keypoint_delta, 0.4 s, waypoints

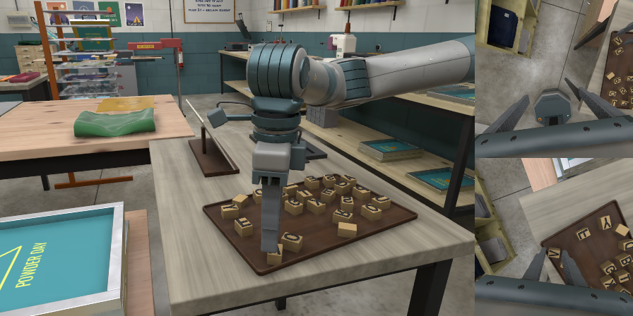R 53 310 466, 0 100 0, 20 0 98, 41. L 364 142 316, 0 100 0, -64 0 77, 128. Base. Camera 361, 0 35 94, 100 1 0

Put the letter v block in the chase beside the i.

R500524500 L500500500 B500500500
